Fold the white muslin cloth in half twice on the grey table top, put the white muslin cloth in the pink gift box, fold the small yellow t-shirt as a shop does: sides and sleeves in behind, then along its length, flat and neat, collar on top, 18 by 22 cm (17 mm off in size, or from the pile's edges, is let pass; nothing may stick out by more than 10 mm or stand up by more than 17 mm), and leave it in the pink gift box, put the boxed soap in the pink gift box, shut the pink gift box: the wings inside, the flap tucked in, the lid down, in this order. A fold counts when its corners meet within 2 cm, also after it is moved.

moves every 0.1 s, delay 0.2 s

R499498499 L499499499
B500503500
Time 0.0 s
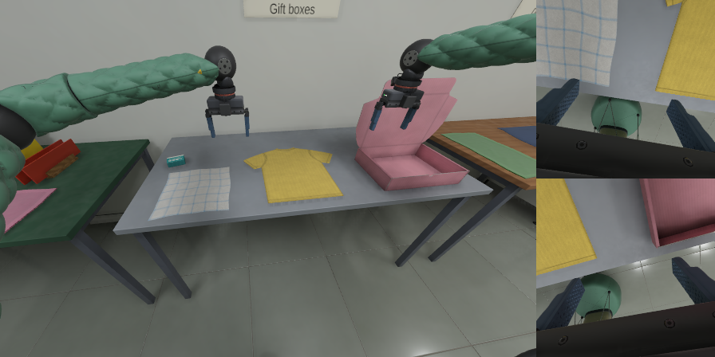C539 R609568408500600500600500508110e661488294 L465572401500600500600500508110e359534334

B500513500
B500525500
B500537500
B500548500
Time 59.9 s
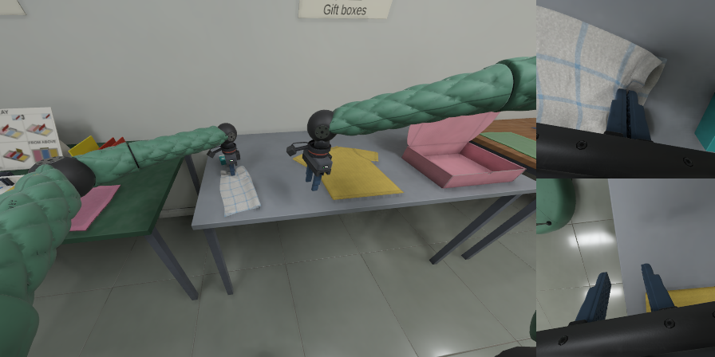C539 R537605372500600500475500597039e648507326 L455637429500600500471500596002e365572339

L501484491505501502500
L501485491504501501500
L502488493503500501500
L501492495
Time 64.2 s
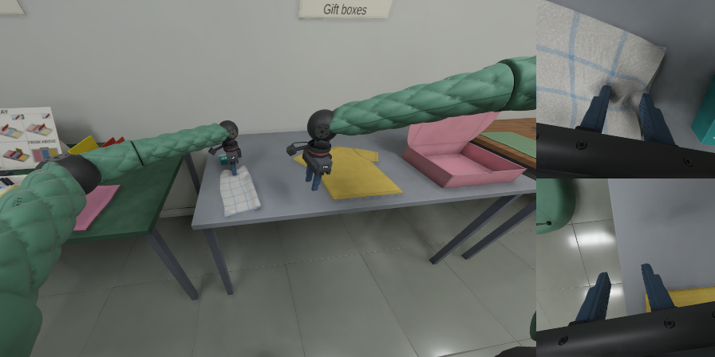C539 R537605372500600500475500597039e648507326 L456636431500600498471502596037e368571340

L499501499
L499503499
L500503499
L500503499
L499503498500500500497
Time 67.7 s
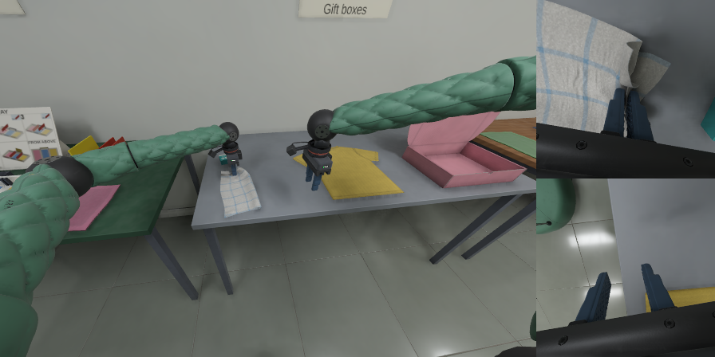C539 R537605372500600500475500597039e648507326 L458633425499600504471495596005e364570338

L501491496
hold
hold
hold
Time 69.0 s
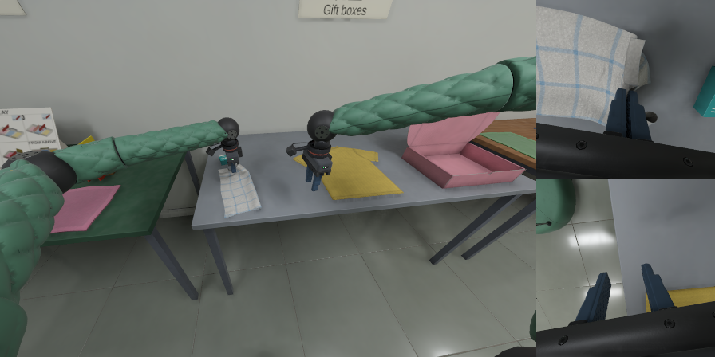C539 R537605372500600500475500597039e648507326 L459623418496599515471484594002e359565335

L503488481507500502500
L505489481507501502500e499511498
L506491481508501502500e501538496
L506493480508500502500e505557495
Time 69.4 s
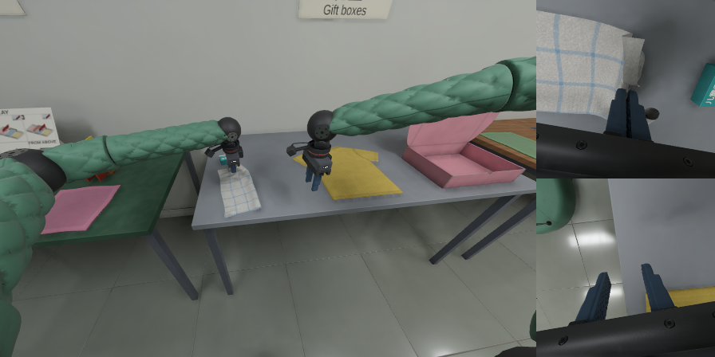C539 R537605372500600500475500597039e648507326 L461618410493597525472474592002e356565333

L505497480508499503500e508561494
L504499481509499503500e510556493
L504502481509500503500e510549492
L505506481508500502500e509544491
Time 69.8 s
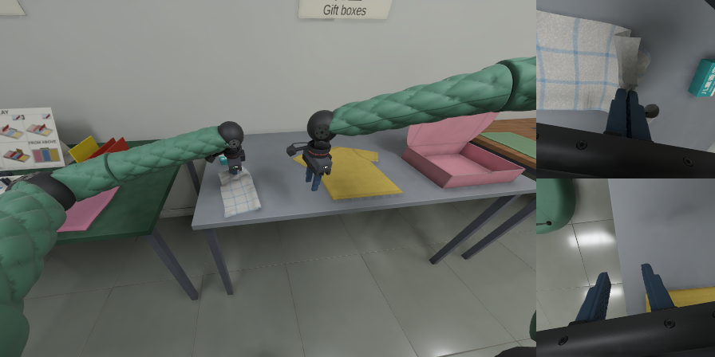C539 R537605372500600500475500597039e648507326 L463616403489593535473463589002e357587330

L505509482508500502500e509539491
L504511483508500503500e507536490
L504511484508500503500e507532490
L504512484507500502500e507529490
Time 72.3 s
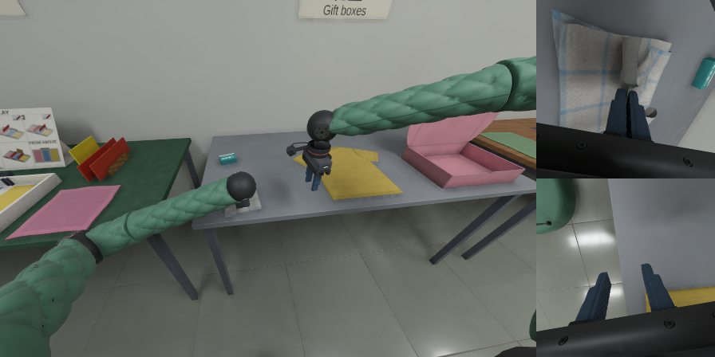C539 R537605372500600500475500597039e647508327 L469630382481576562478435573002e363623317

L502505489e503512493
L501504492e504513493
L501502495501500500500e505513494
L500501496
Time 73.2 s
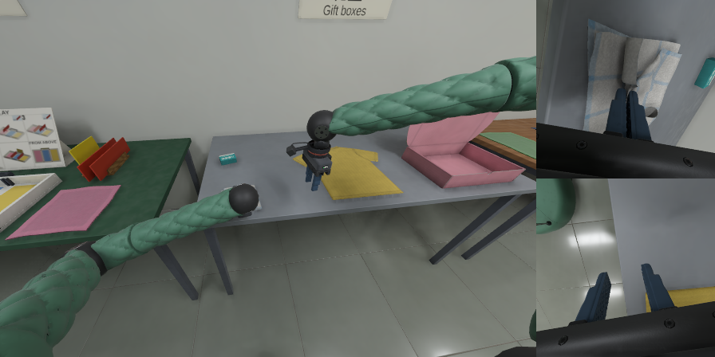C539 R537605372500600500475500597039e647508327 L471633378481574564479433571002e365630313

L498493506e507509497
L497493505501500500533e506509496
L497492505e506509497
L497493505e506508498
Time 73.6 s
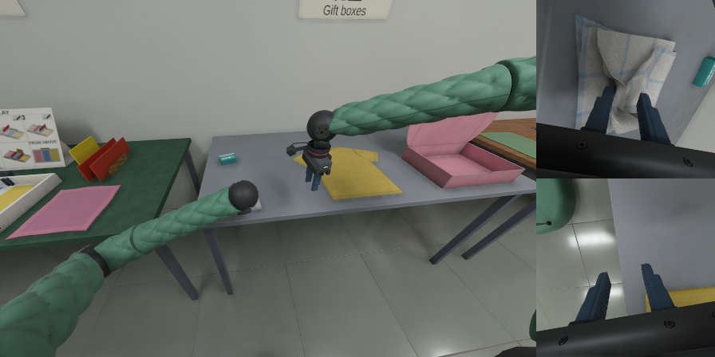C539 R537606372500600500475500597039e647508327 L470631380481574564479433571045e368633312

hold
hold
hold
hold
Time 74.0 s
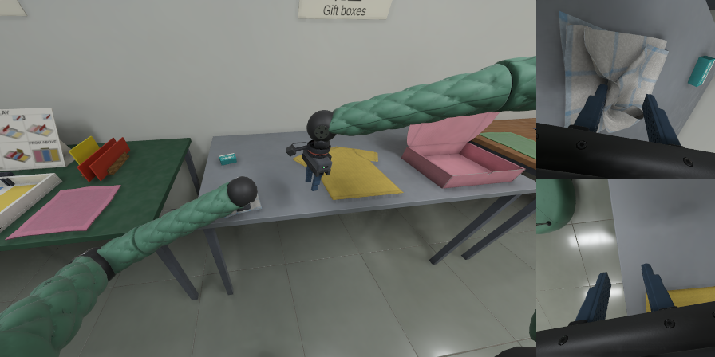C539 R537605372500600500475500597039e647508327 L470630382481574564479433571045e369635311

L503498491e510513495
L506498483e516523490
L507498476498501500500
L504496474497502500500
L499494480492506499500
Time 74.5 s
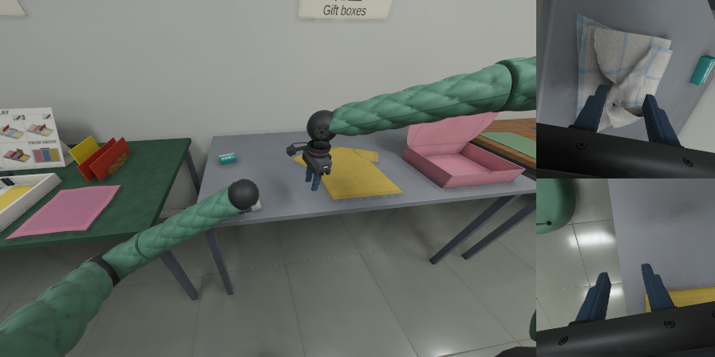C539 R537605372500600500475500597039e647508327 L472629376481575564479433572045e373641309

L493492488488510498500e491494498
L487488493485512498500e482483503
L483484493485512499500e480480503
L479480492485512499500e481482501
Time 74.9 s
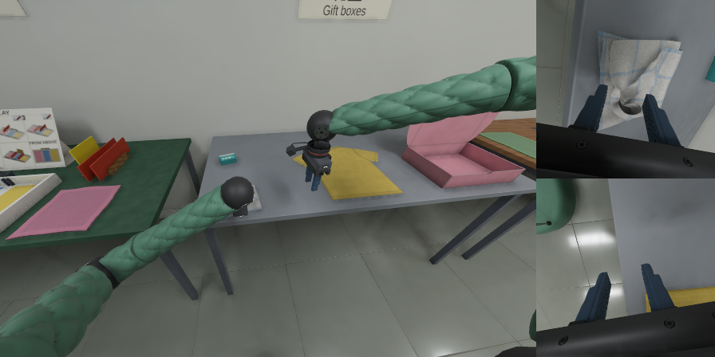C539 R537605372500600500475500597039e647508327 L470626370490584554487445583045e370639308

L477478492486511498500e475475501
L475477493487511498500e466459504
L475477495487510499500e462452504
L480482496490508499500e470460502
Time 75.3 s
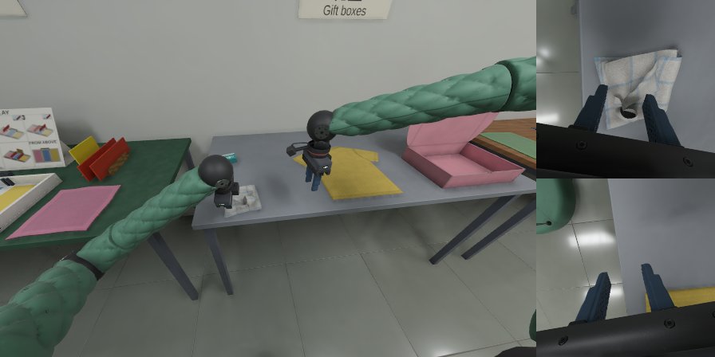C539 R537605372500600500475500597039e647508327 L461618368499593537501463593045e359627309

L487488497493505499500e481475500
L493493498e491488500
hold
hold
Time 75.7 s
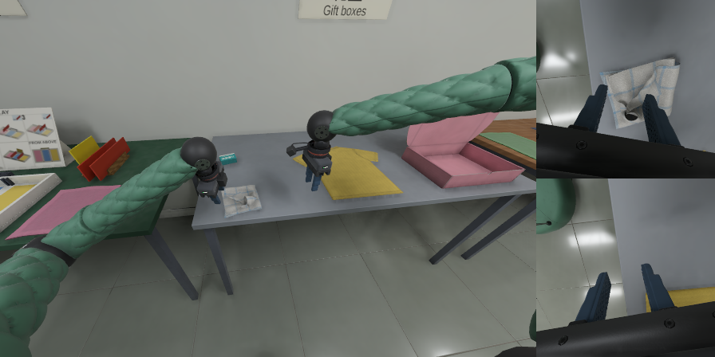C539 R537605372500600500475500597039e648508327 L455613367503596526509474596045e349615309

hold
hold
hold
L500500499
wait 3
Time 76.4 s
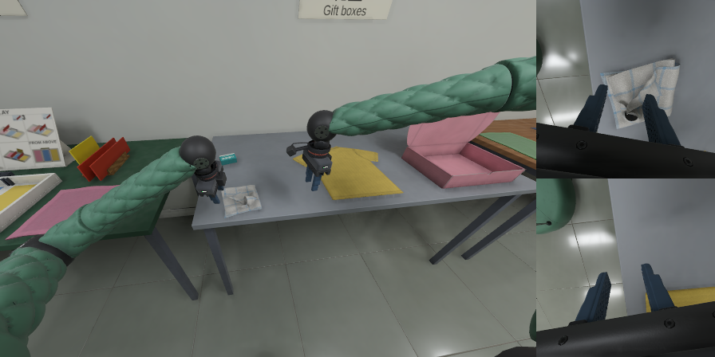C539 R537605372500600500475500597039e648508327 L455613367503596526509474596045e349615309

R492500500500500502500 L500499502500505500500e493489500
R484502501500500503503 L500499506500509499497e487480500
R477504502499500504500 L500500509501513498500e488483498
R472505503499500505500 L501501511501517498500
R470505504499500506500 L500501512501518498500
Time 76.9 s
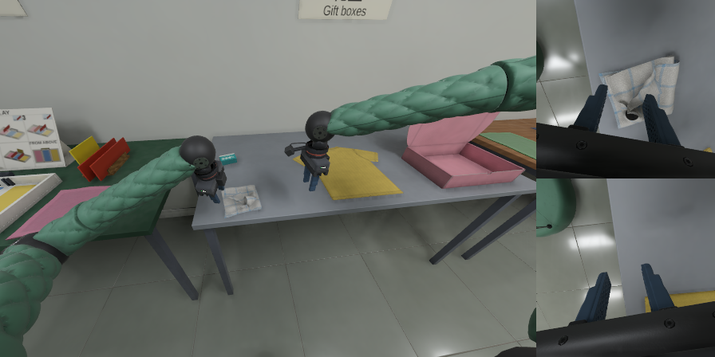C539 R534606373498600500475500597039e646508329 L455613368504596526515474595045e346611309

R470505503499500506500e482508519 L501501512500518498500
R471505503499500506500e481508519 L502501511501518498500
R470505503498500506503e481509519 L502500512501519498497
R471505503498500506500e482512519 L501500511501518498500
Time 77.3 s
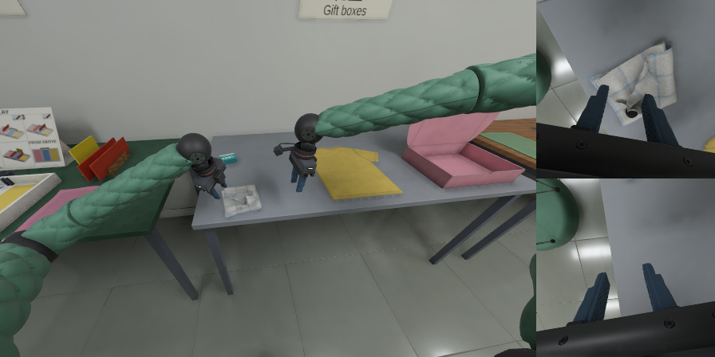C539 R521609374489599498475500597042e638510337 L456614374514596524540472587042e344608307

R470505504499500507500e482513518 L501500512501518498500
R471505504499500507500e482512517 L501501512501518498500
R471506503499500506503 L502501512501518498500
R471505503499500506500 L501500512501518499500
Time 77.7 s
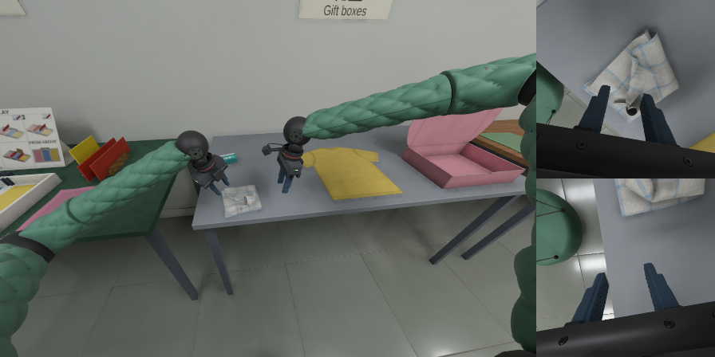C539 R509612376480598495475500597045e631514343 L456615379523595520561470573039e343607307

R470505503499500506500 L502500512501518499497
R471506503498500506500e480516517 L502501511500518498500
R472505503499500506500e482514515 L502501511500517498496
R478503502499500505500e486513512 L501500509501513499500
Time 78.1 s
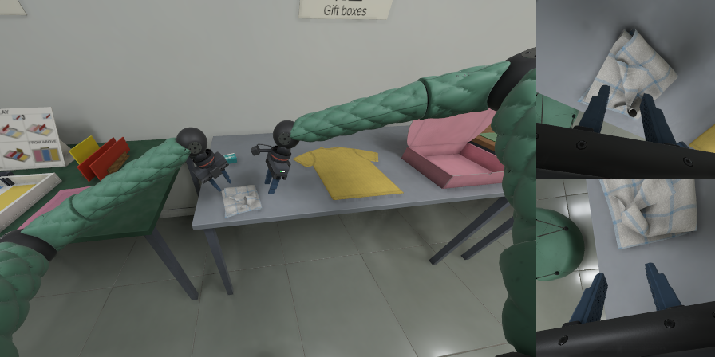C539 R497615378473596493475500597048e624518349 L457616384529595514577468555036e344607308

R487501501500500503500 L502499505501509499500
R494500500500500502500
hold
hold
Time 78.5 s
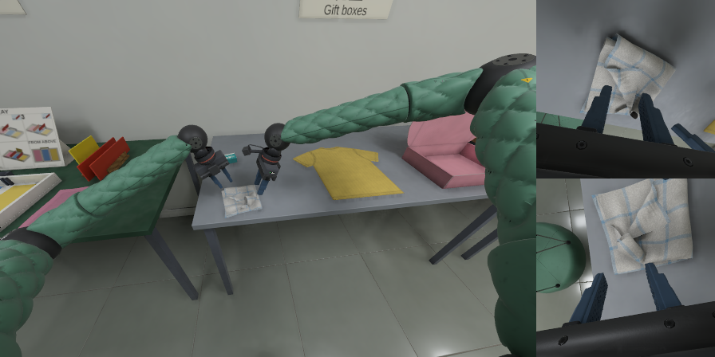C539 R489616379468594492475500597048e621520351 L457617387533594509585466541035e345607309

hold
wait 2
R502499499 L501498499
hold
hold
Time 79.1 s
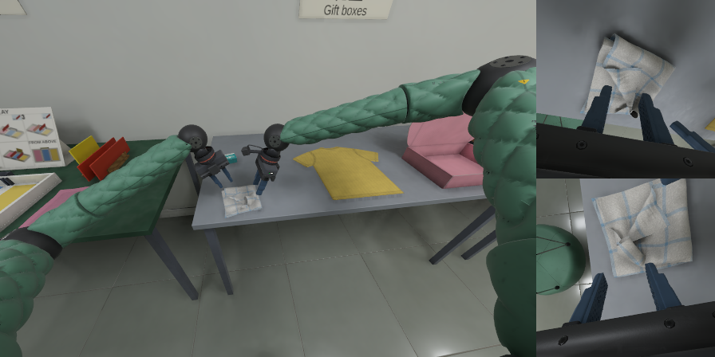C539 R488616379467594492475500597048e621521352 L457617388534594509585466540035e345607309

hold
R496500499500497500500 L498499500
R492503498500493500500 L495499500
R488506498500488500500 L492499500500500499500
R486507498500486500497 L490498500501500498500
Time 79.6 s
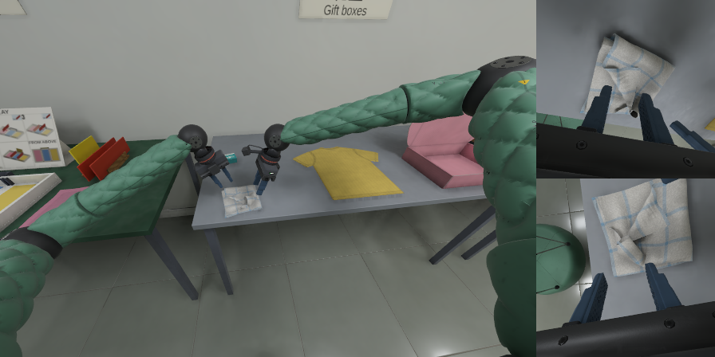C539 R487617379467594490472500596048e619522353 L456617388533594509585466540035e345607309

R486509498500485500500e481515513 L490498500
R488509498500486500500 L490498500500500498500
R490511497500489500500 L491498501500500498500
R493513497500494500500 L491499501501500498500
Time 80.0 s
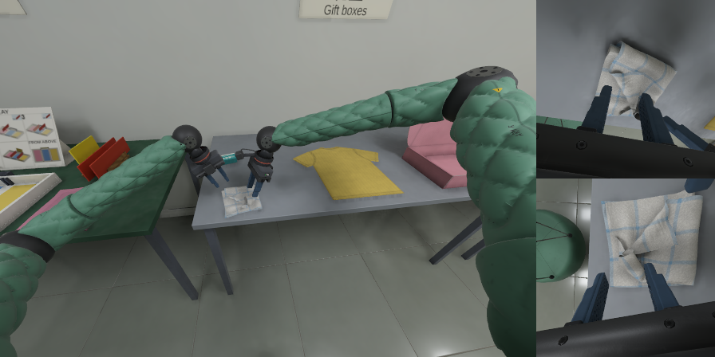C539 R482621379470594484453500588045e613527357 L453617388535593510584464540035e342607305

R494515496 L493499501501500497500
R495515496 L493499501501500497500
R497512497501500501500e492510505 L495498501501500498500
R500508498 L497498500
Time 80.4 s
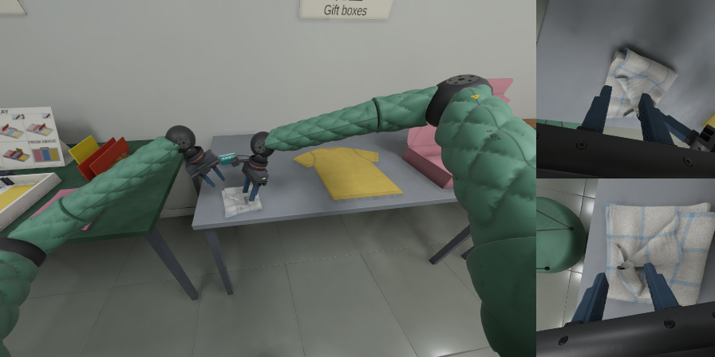C539 R479626378472594481446501584045e610531359 L449617389539592510583461540035e340607303

R501503498 L500498500500500499500
R501500499500500500500
R501499499
hold
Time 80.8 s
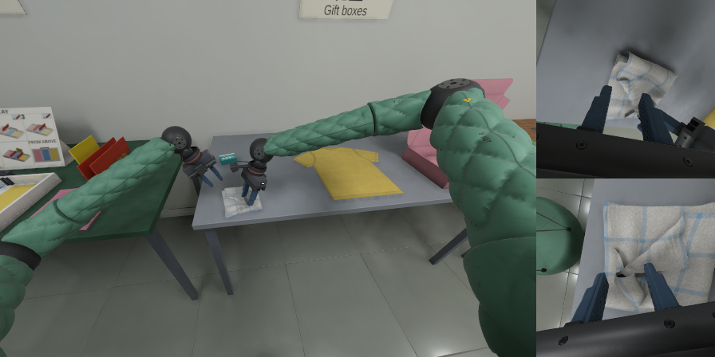C539 R478630377471594482446500584045e609532360 L447617390541590511582458539035e339607301

hold
hold
R501498499500500500488
hold
hold
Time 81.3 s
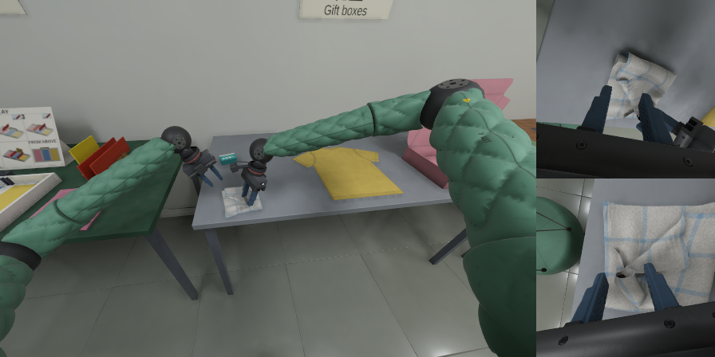C539 R478630377471594482446500584045e609532360 L447617390541590511582458539035e339607301

hold
R501499499500500500489
hold
hold
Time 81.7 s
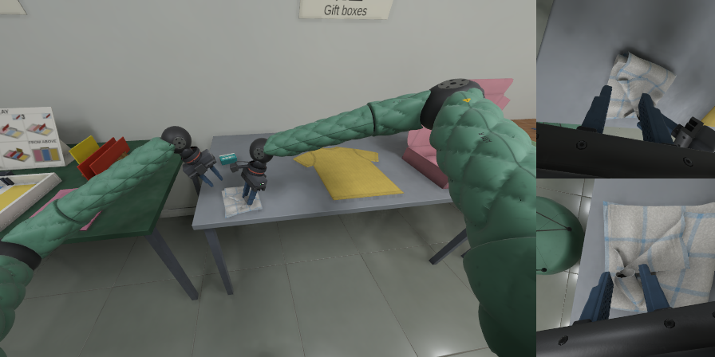C539 R478630377471594482446500584024e609532360 L447617390541590511582458539035e339607301

hold
R501498499500500500490
hold
R501498499500500500497
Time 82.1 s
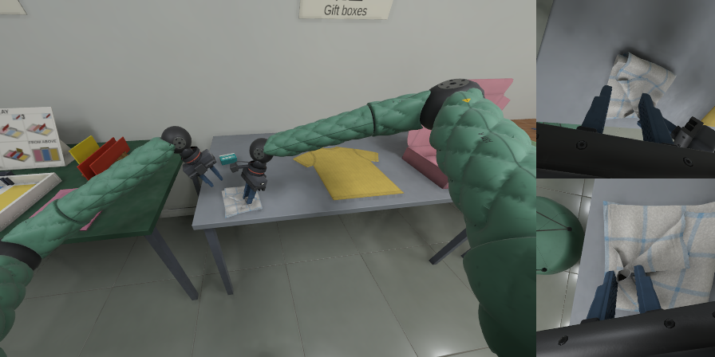C539 R478630377471594481446500584013e609532360 L447617390541590511582458539035e339607301

hold
R500499499500500500494
R500499499500500500494
R501499499500500500495
hold
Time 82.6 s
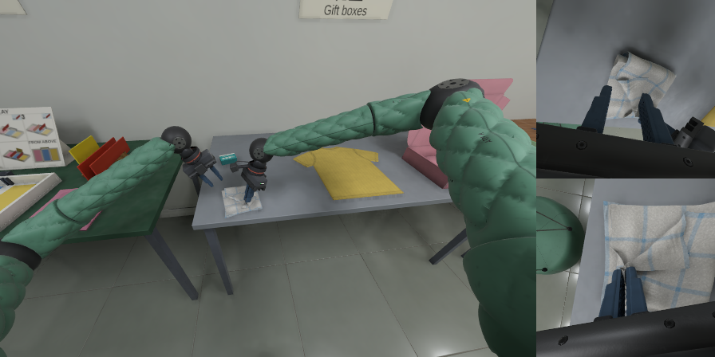C539 R478630377472594481446500584002e608532360 L447617390541590511582458539035e339607301

hold
hold
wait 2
R502497499502497503500
R503495499504494505500
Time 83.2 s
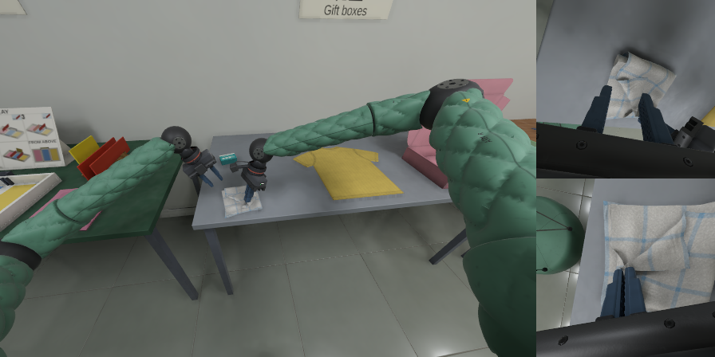C539 R478630377472594481446500584002e608532360 L447617390541590511582458539035e339607301

R505494499506491507500
R506494500508489508500
R507494499508488509500e517511494
R507494499508488509500
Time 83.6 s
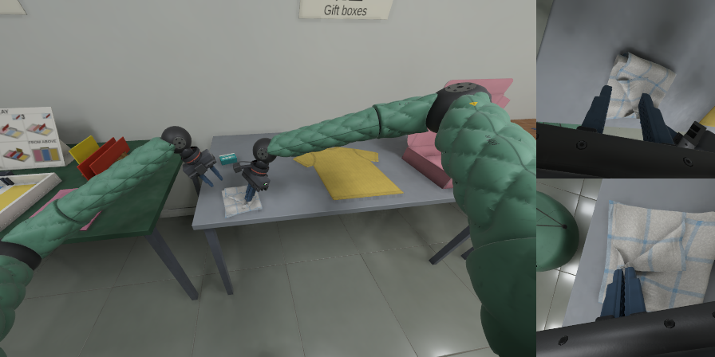C539 R479629377465593485437489577002e615535358 L447617390541590511582458539035e339607301

R506495498507488509500
R506497498507488508500
R506499498509489508500
R506499498510489508500
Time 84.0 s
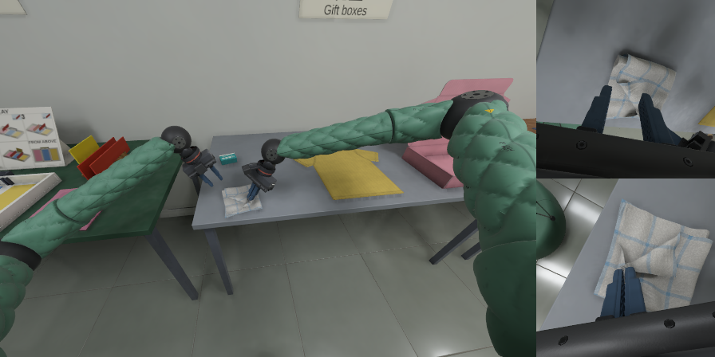C539 R481627377456589488427473563002e623539355 L447616390541590511582458539035e339607301

R506499498511489507500
R507499498511489507500e512511494
R507499498511490507500
R507499497510490507500
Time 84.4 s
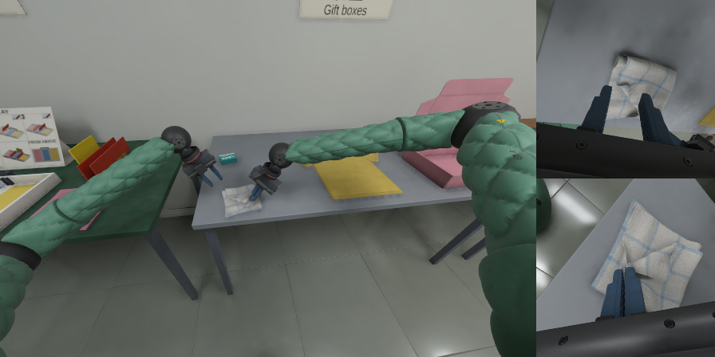C539 R484628376449585493422457545002e629543351 L447617390541590511582458539035e339607301

R506501497510489507500
R506501498510490507500
R505500497508492505500
R504500497506495504500
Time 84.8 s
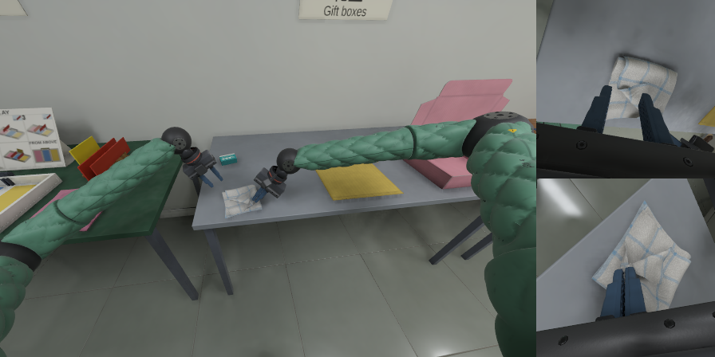C539 R486629376441581497422443526002e636548347 L447617390541590511582458539035e339607301

R502499498503497502500
hold
hold
hold
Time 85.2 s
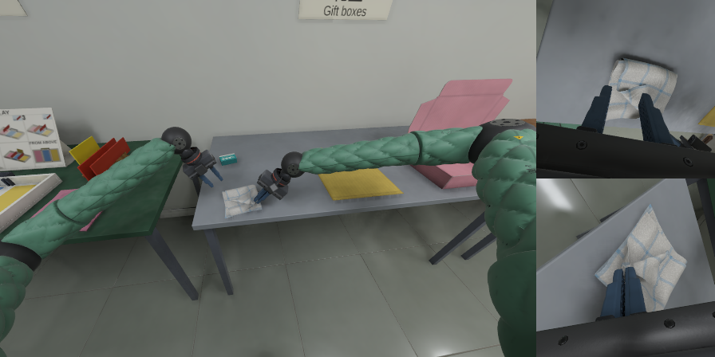C539 R487629375438579498422440519002e638550346 L447617390541591511582458539035e338607301

R500499499 L502499499502505501500
R500500499501500501500 L504499499503509502500
L506498499504514503500
R501501499501499501500 L507498499505516504500
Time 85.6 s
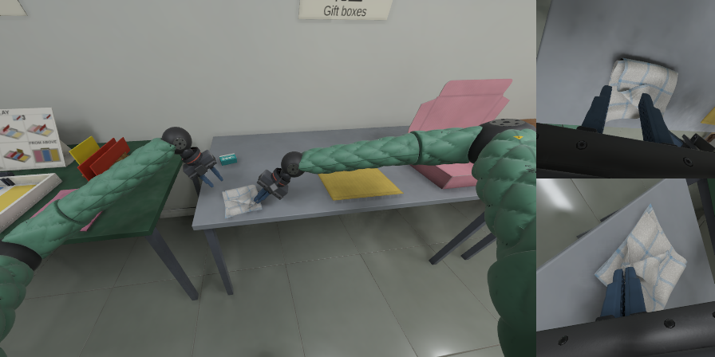C539 R487629375438579498422440519002e639550346 L448617390541591510584458535035e339607301

R500501499501499501500 L507499499505518504500
R500501498501499502500 L507500499505518504500
R500500498 L507500499505518503500
R501500498501500501500 L507499499505518503500
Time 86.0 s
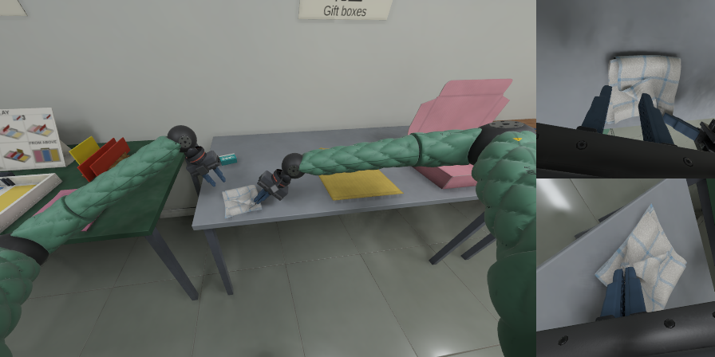C539 R487630375437577499423438517002e639552345 L450618390538592507592462508035e341606305

R500500499502500501500 L507499499505518504500
R500501499 L507500499505518504500
R500501498501499501500 L507500500505518504500
R500500498501499502500 L507500500505518504500
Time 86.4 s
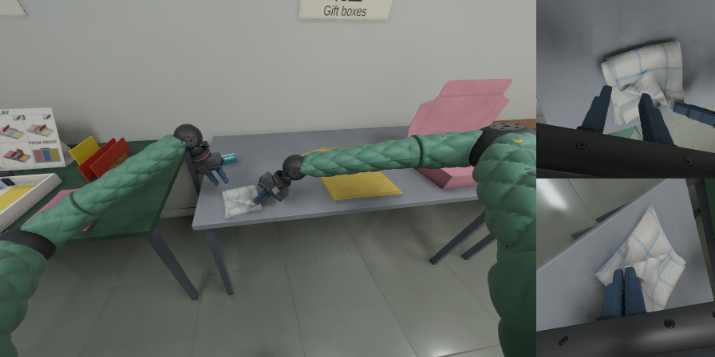C539 R487630375436577500424437516002e640553345 L453618390535594504593466485035e343606308

R500500499 L507501499505518504500
R500500499501499501500e497504502 L507501499506518504500
R500500498501499501500e497503502 L506500499506517503500
R499500498501500501500 L506500499505518503500
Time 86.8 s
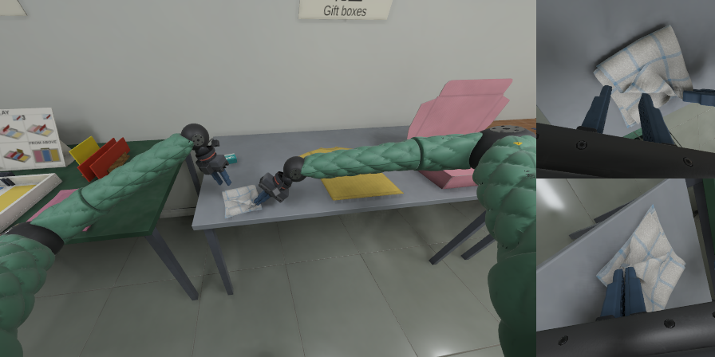C539 R487631375434575500425435514002e640554345 L456619390530595503586475455035e346604312

R499500499501500501500 L507501499504518503500
R500500499501499501500 L508501499504518503500
R500501498502499502500 L508501499504518503500
L508501500504518502500e507496509
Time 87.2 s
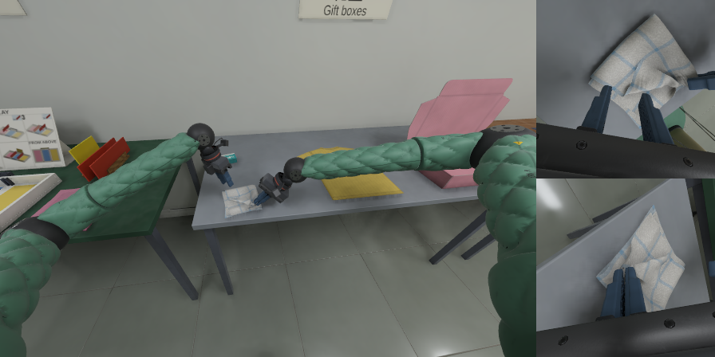C539 R487632375433574500426434513002e640554344 L459620390526596502572482433035e349603315

R500501498501500501500 L508502500504518502500
R500500499501500501500 L507503499504518502500
R500501498 L508504499504519502500
R500500498501500501500 L508503500504519501500
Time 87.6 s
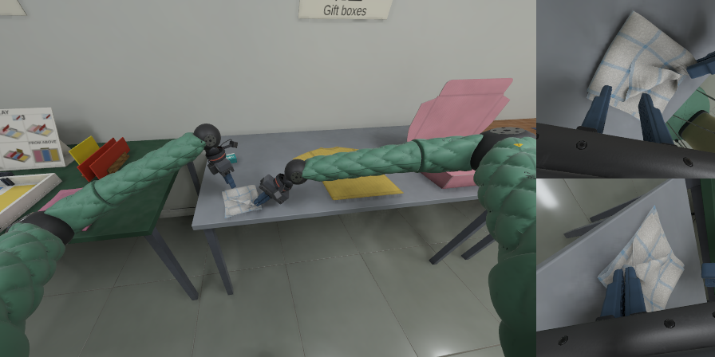C539 R487632375432573501427432511002e641555344 L462621390524597501555487417035e350601318

R500501498501500501500 L508503500503518501500
R499501499501499501500 L507505499503518502500
R499500499501499501500 L508505499504518502500
R499500499502500501500 L508505499504518502500
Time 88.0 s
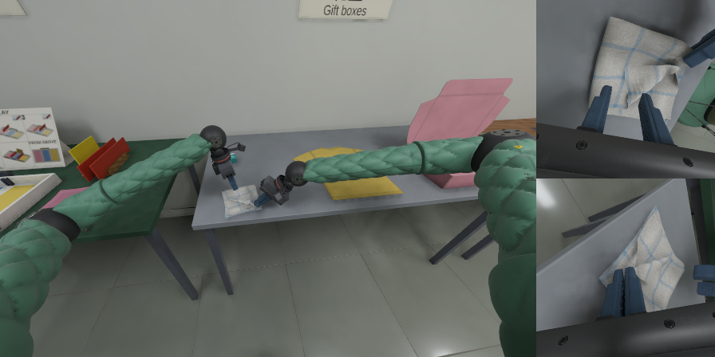C539 R487633375431572502428431510002e641556344 L465623390521598499527493404035e353601321

R500500498502500501500 L508504499503518502500
R500500498501500501500 L507505499503518502500
L505503499503514501500
R499500499501500501500 L504502499502510500500
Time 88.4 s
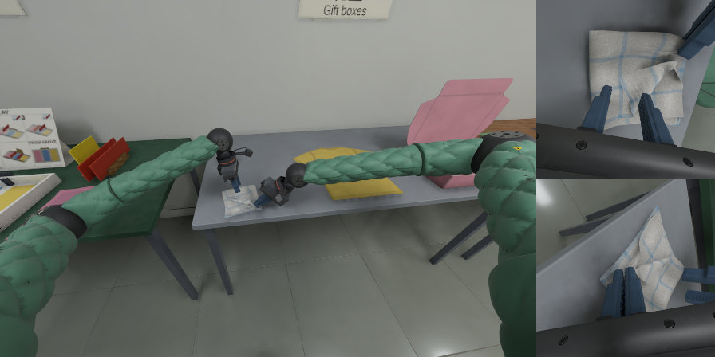C539 R487634374430571503429430509002e642557343 L468626390518598499501498400035e356601323

L502500499501505500500
hold
hold
hold
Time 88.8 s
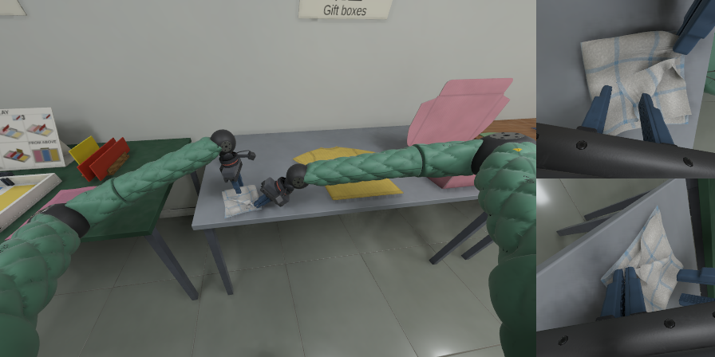C539 R486634374429570503430429508002e642558343 L470627390518598499492500400035e357601324

hold
R498498498 L499499499
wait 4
L500501499
L500504499
